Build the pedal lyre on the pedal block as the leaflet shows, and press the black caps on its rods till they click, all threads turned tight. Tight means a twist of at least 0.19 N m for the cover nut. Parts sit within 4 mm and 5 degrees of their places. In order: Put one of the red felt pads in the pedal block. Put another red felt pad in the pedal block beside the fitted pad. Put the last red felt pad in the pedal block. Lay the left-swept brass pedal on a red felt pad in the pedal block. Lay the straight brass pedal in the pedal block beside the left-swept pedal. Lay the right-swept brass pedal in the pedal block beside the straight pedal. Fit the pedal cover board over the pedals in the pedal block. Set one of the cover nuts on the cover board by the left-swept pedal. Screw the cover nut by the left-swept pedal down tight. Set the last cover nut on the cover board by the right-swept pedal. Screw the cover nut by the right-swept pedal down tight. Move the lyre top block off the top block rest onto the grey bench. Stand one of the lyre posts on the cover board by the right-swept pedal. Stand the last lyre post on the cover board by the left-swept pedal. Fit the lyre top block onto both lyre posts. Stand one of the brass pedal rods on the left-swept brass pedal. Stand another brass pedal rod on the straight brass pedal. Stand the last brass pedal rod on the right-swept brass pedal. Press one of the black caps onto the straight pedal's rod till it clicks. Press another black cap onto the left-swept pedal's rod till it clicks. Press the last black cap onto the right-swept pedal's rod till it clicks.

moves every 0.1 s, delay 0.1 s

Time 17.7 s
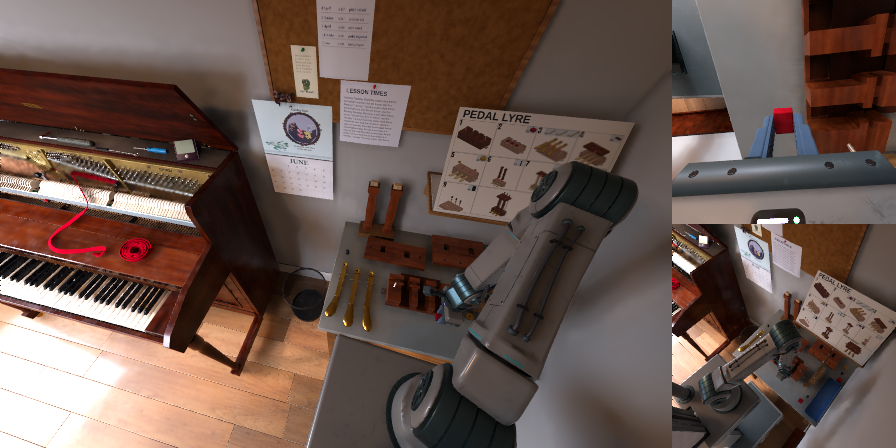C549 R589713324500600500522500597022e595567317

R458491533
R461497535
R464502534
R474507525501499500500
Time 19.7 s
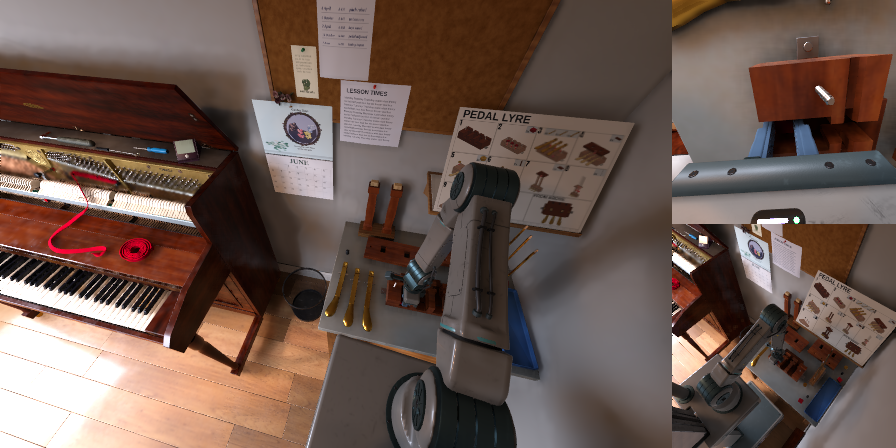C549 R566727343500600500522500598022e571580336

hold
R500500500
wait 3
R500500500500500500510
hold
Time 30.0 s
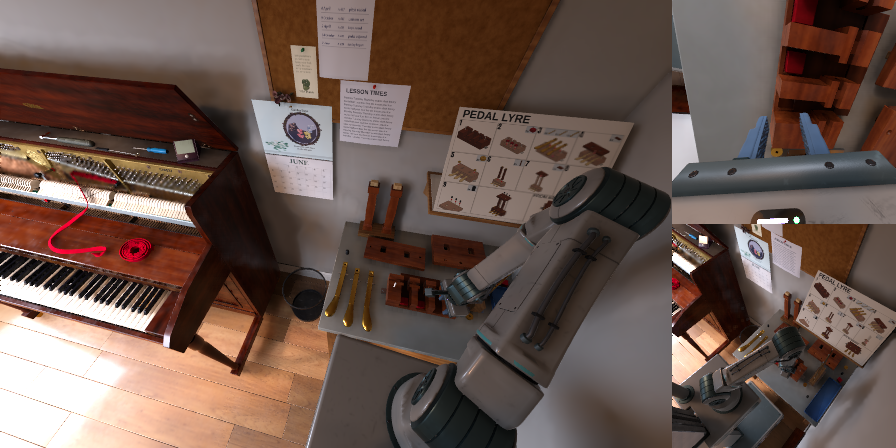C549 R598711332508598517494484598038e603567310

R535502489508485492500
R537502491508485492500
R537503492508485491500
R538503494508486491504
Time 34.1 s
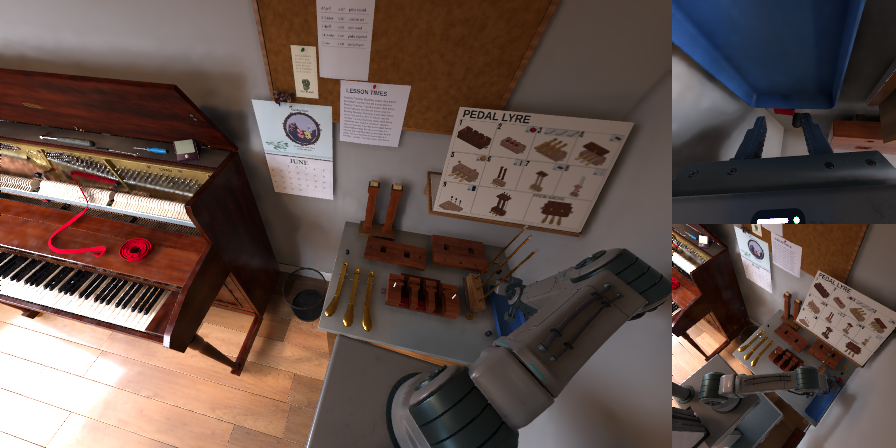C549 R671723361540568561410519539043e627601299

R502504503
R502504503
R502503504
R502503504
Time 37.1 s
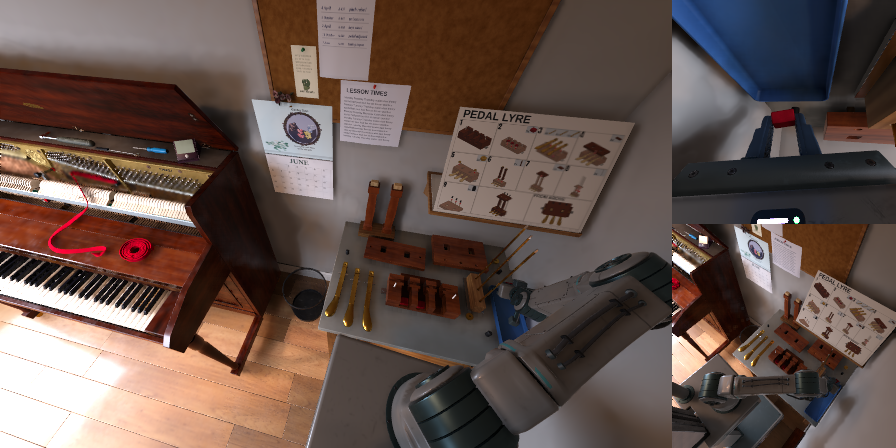C549 R668718354536568564408515536026e630595291

R474495459505493505500e515495452
R470496461503494504500
R466496464501496502500
R463497469500497501500
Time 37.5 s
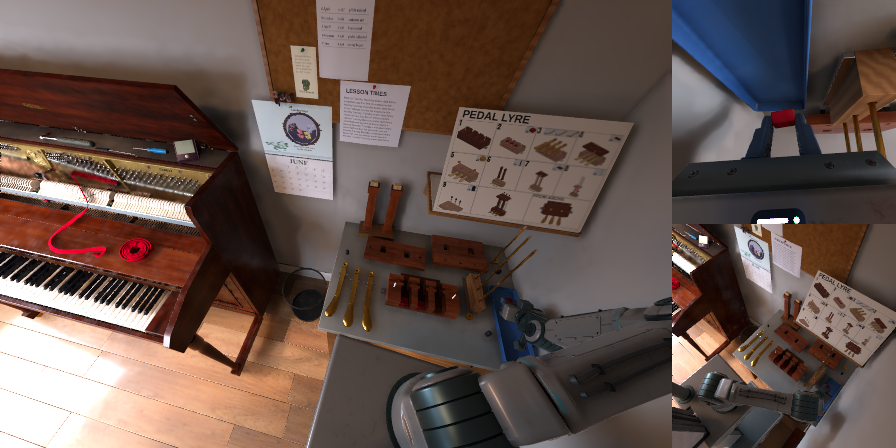C549 R657716337525566571404506528026e635592273

R460500472498498500500
R459502475
R457507478498499501500
R456511481499498503500
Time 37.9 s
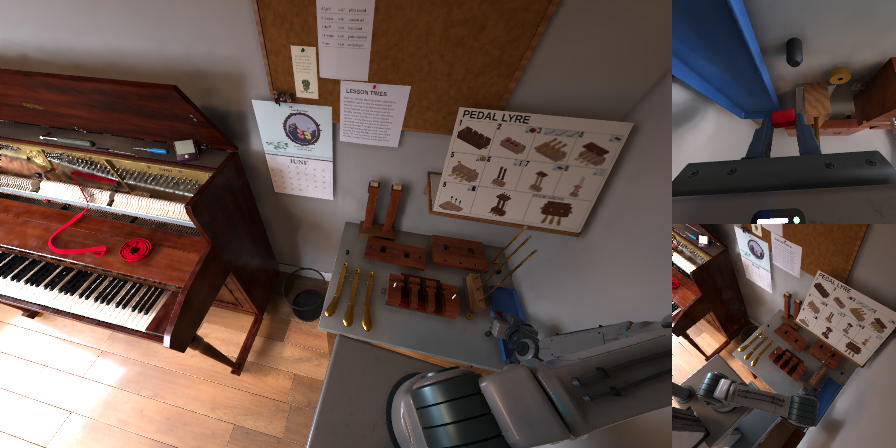C549 R642716325523567571403506525026e635589271

R457516483499498504500
R461518486500498504500
R471518491500498504500
R483516495
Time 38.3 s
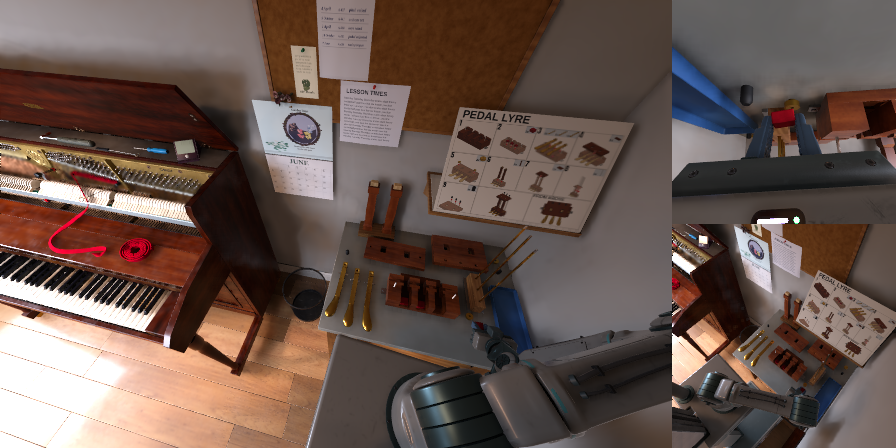C549 R624721318518569570403502523026e637596271

R492510498
hold
hold
hold
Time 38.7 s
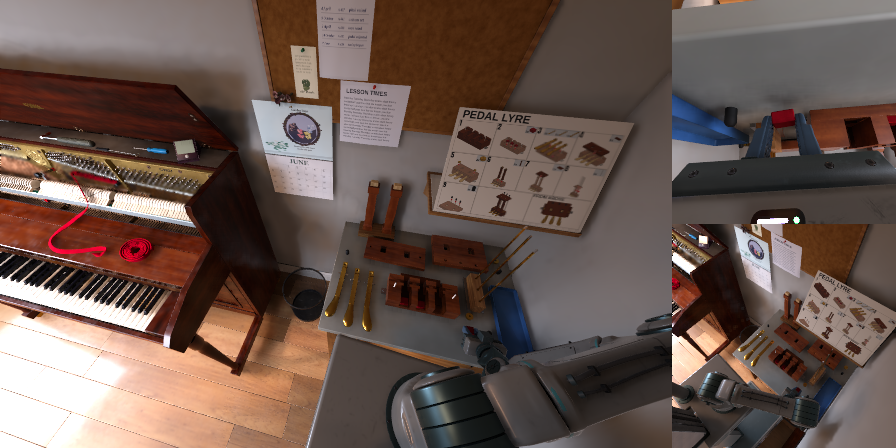C549 R620726316516569571402500522026e638601271

R501501500
R501502499
R500504499501500500500
R500505499
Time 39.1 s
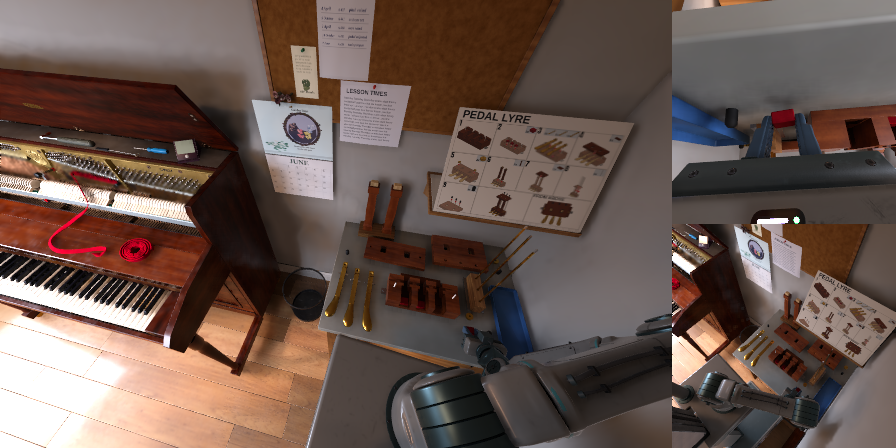C549 R620726316516569571402500522026e638602271

R500505500
R500505500
R500505500
R500505500
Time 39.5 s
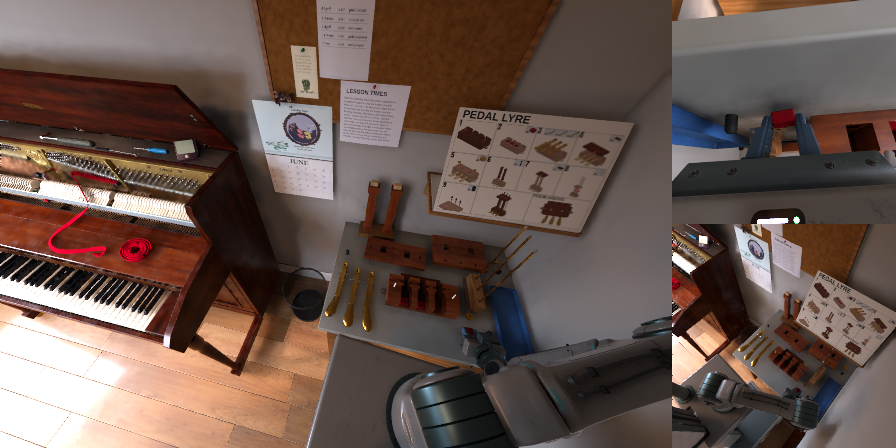C549 R620729316516568571402500522026e639604271

R500505500
R500505500
R500500500
hold
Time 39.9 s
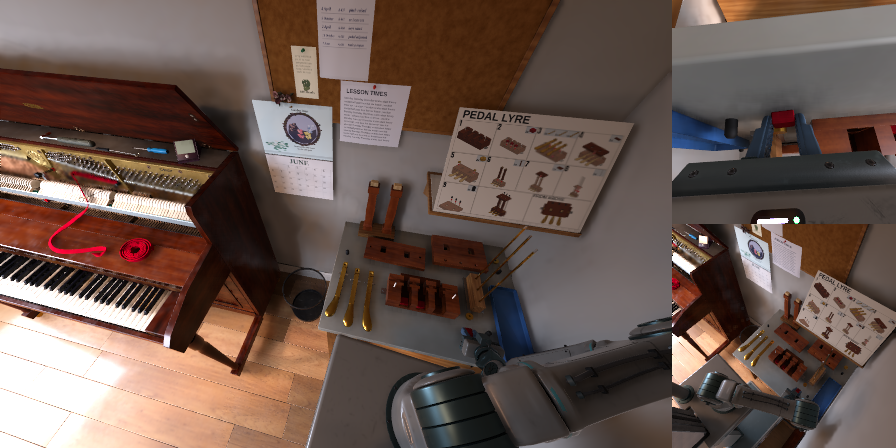C549 R620730316516568572402500521026e639606271

hold
hold
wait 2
R500500500500500500516
hold
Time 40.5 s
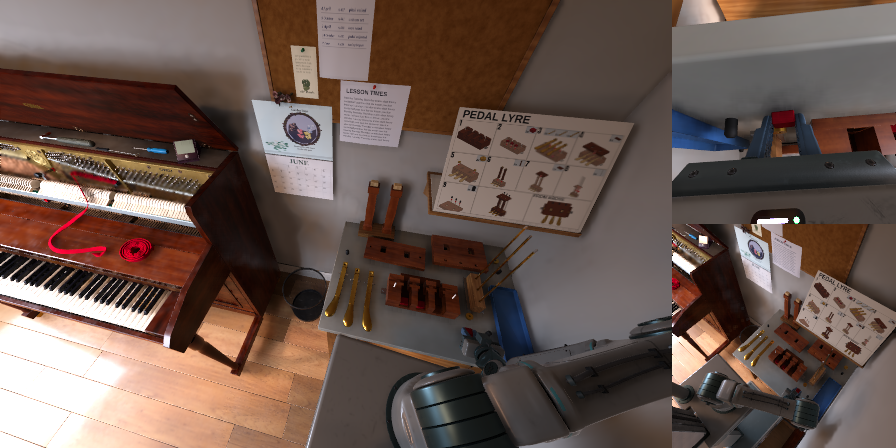C549 R620730316516569571402500522026e639606271

hold
hold
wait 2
R500491501
R500482503499501501500
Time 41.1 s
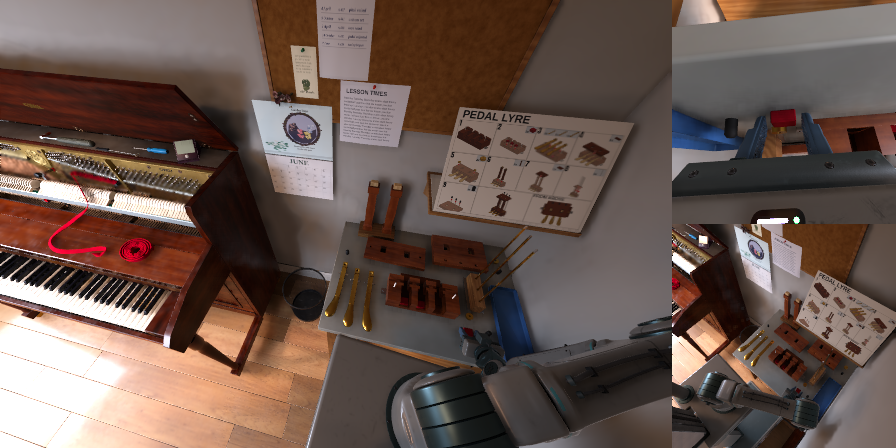C549 R620730316516569571402500522042e639606271

R501480504496506507500
R501485503493513514500
R501491500491519519500
R500496499489523521500
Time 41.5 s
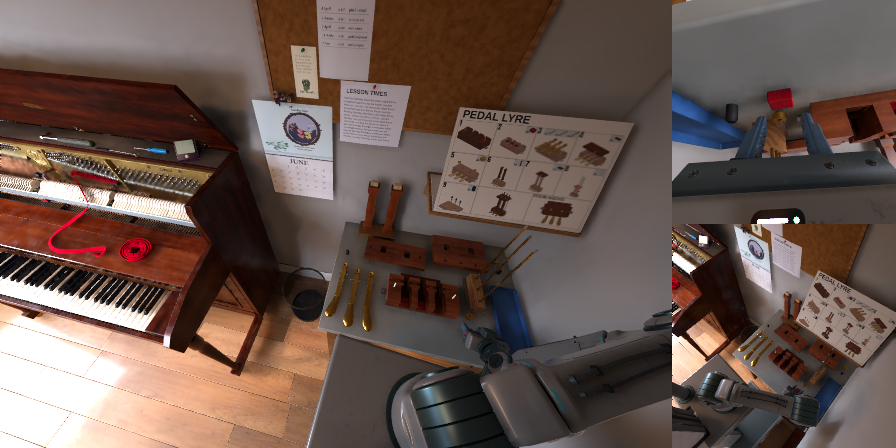C549 R620723317515574566405492530042e637595272

R500498499488525521500
R499498499487526520500
R500498498487527518500
R500497499487528516500
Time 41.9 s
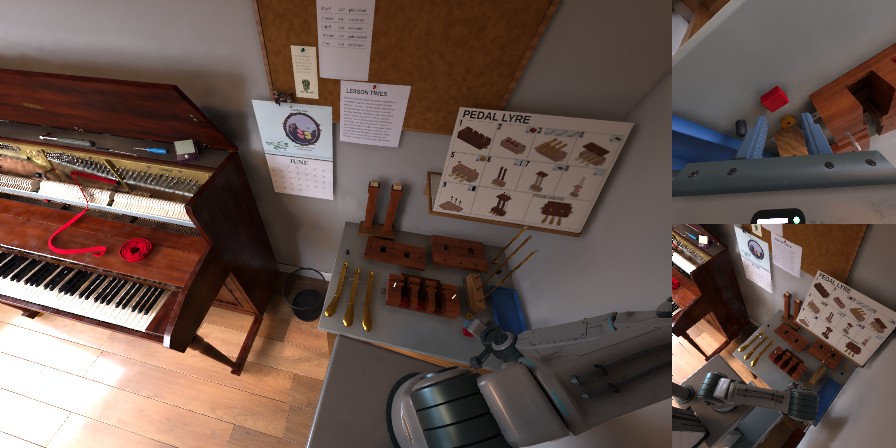C549 R620722317511587548427474563042e633585275

R500496499487528515500
R499494499486529513497
R500492498486530512500
R499491498486530510500
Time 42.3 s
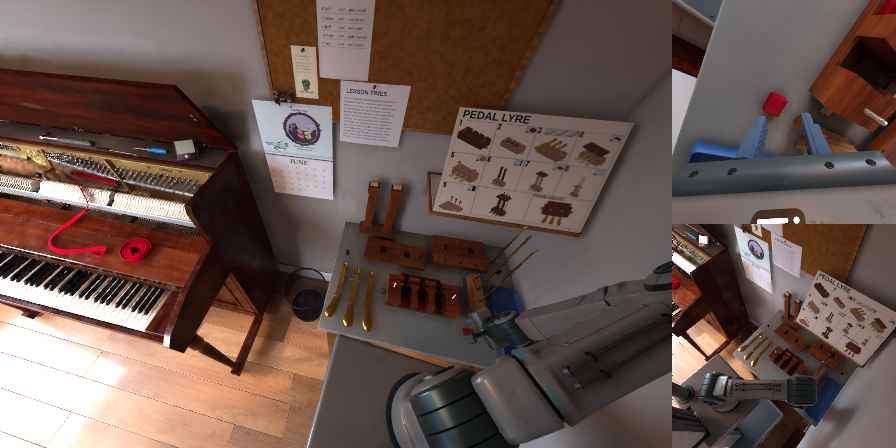C549 R620720316506596527464477590039e626577284

R500491498486530508500
R500493499486528506500
R500498501489521504500
R500504501493513502500
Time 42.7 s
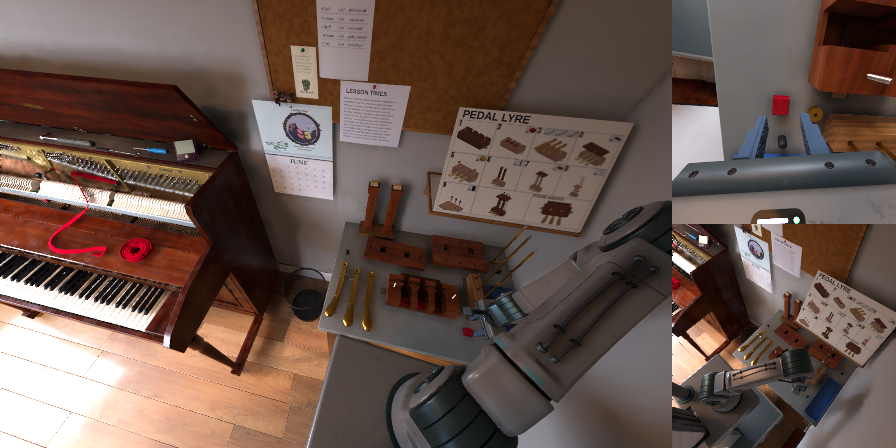C549 R620716316501600504511496599039e611570304

R501505499497507500500
R501502499
R500500499500500500500
hold
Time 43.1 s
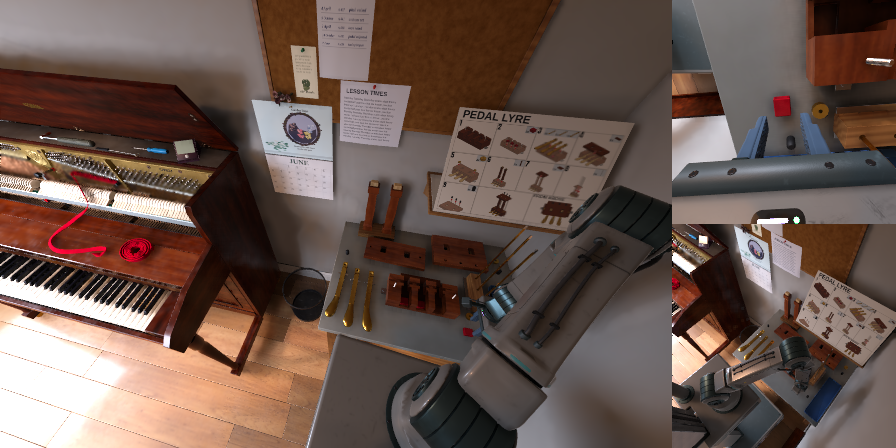C549 R620718316500600500520500598039e609572307

hold
R499509499
R499518499
R499525499499500500500
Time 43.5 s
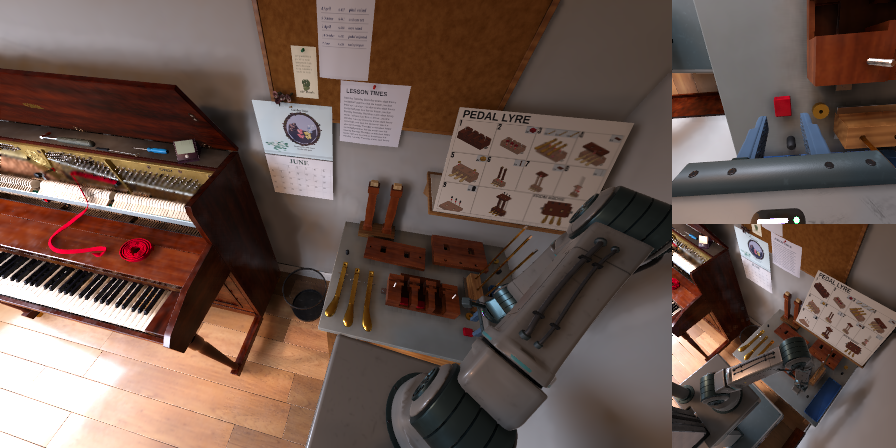C549 R620719316500600500520500598039e610573308

R500524500
R499520500
R500514500
R500508500
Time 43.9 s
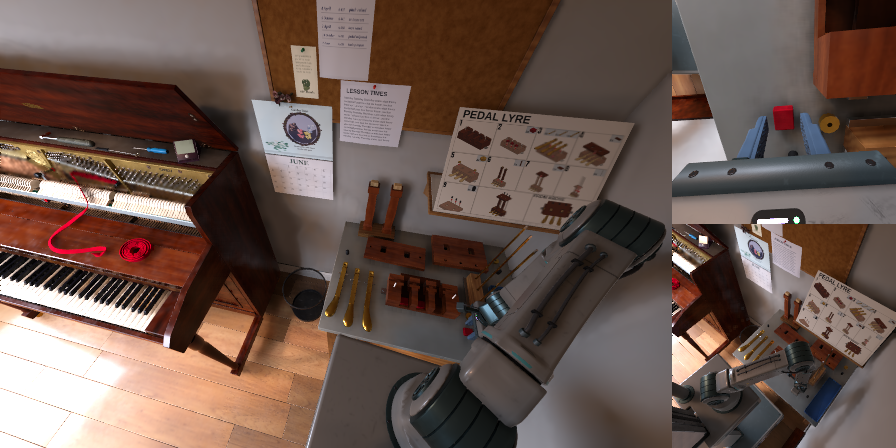C549 R619728315500600499520501598039e613582310

hold
R500500500
hold
R500499500500500500480
hold
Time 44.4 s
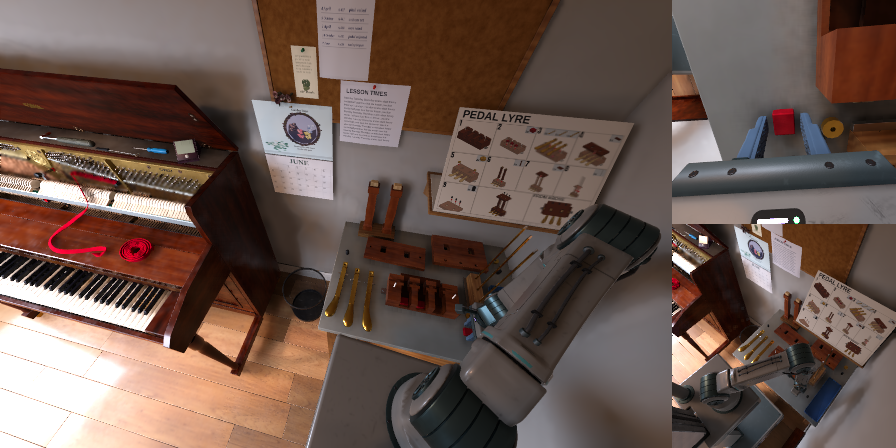C549 R619730315500600499520501598039e614584310

R500500500
hold
hold
hold
R500492500
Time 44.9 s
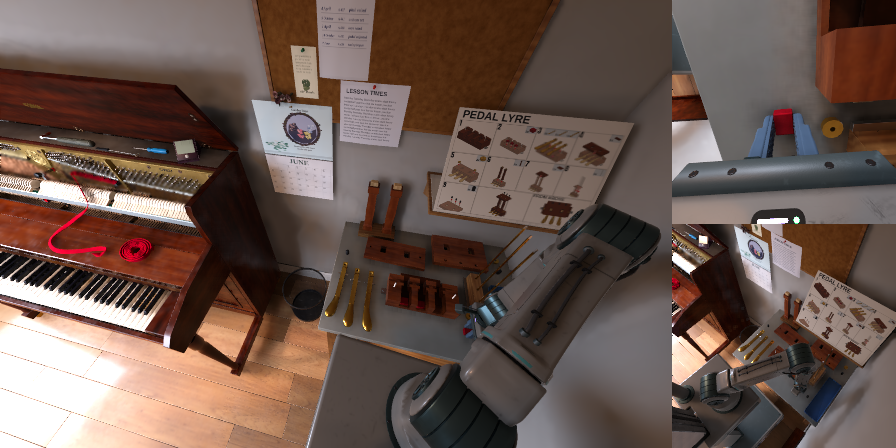C549 R619730315500600499520501598022e614584310

R500483500
R497474500
R493469502
R483466508
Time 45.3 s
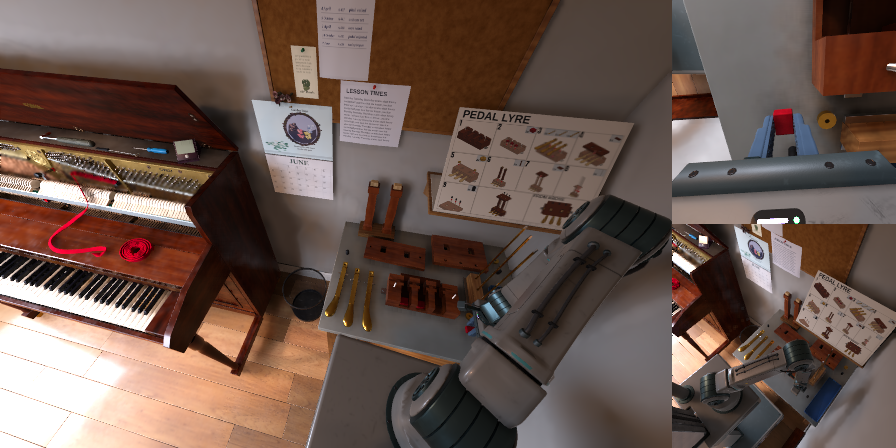C549 R619723316500600500520500598022e611578309

R472468515500501500500
R465476525
R466486532
R468495535
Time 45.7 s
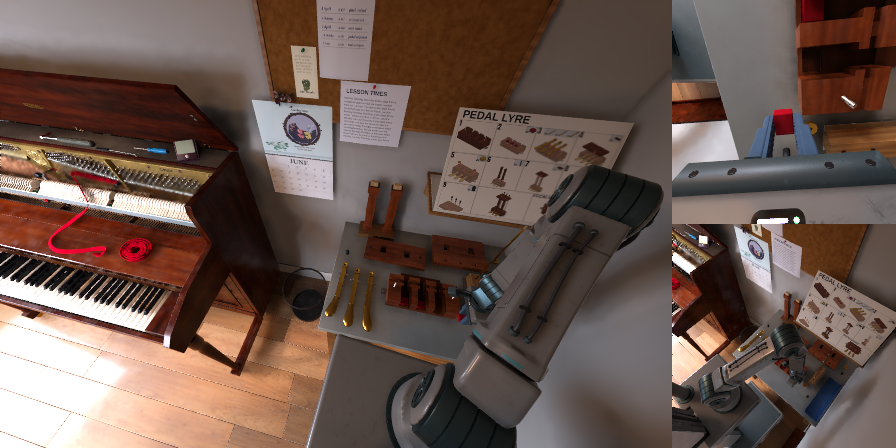C549 R606711325500600500521500598022e595565315

R471501534501501500500
R478506524
R487509514
R495507506
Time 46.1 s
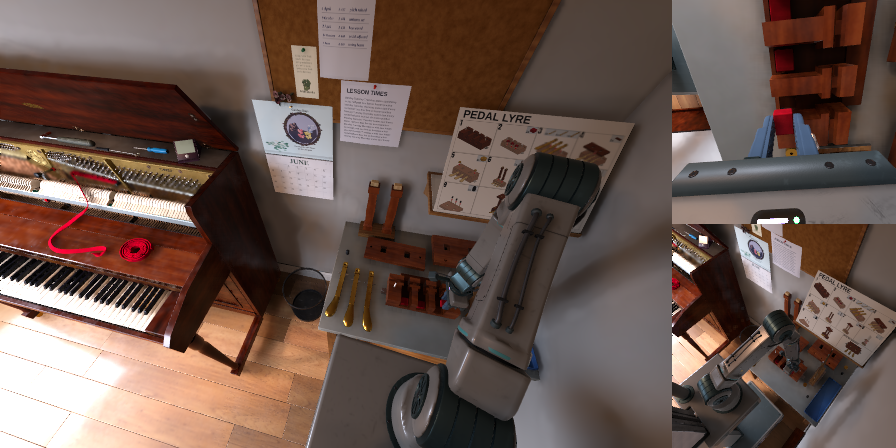C549 R596712335500600500522500598022e585567323

R499503502
hold
hold
R500509501
R500518501
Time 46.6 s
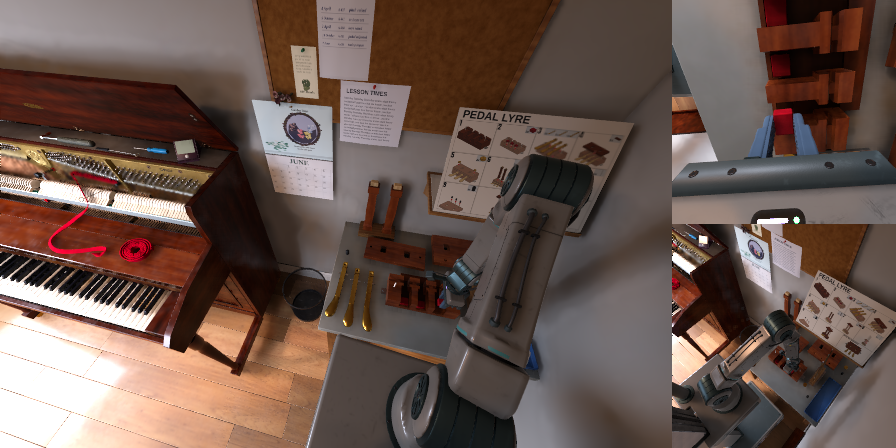C549 R596713336500600500522500598022e585568323

R500526501
R501526500
R500521500
R500513500500500500500
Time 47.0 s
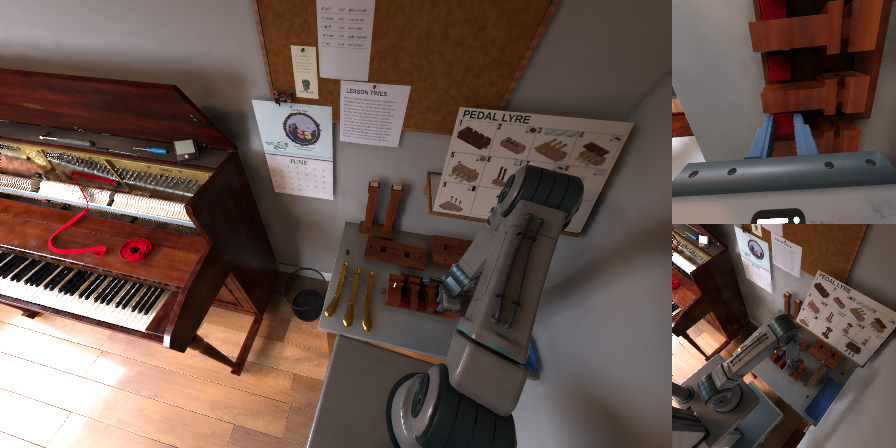C549 R596722336500600500522500598022e589576326

R500508500
R501506500
R500504500
hold
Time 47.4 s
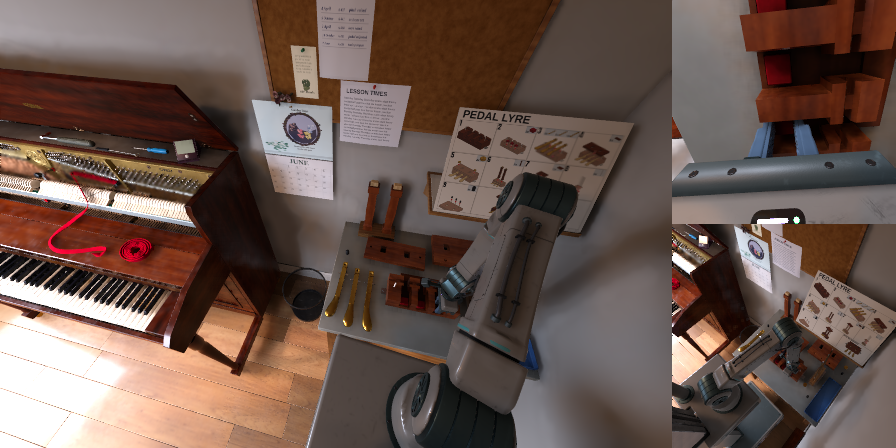C549 R596727336500600500522500598022e591580327

hold
R500500500500500500510
hold
hold
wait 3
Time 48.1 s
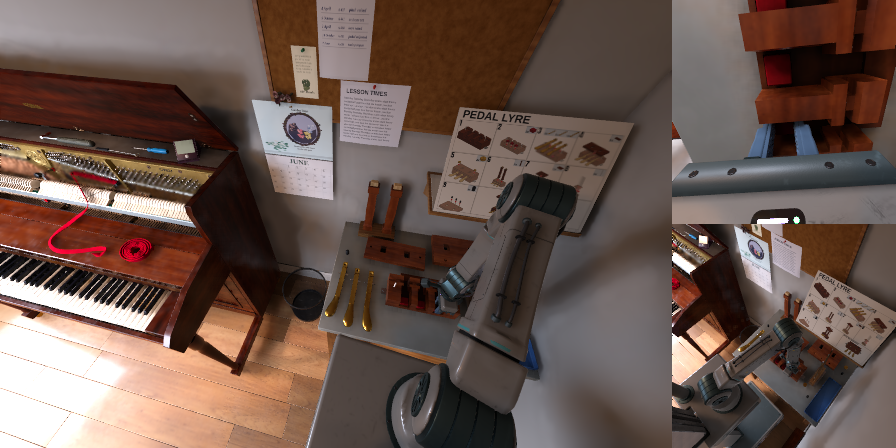C549 R596727336500600500522500598031e592580327

hold
hold
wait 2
R500490500
R500480500
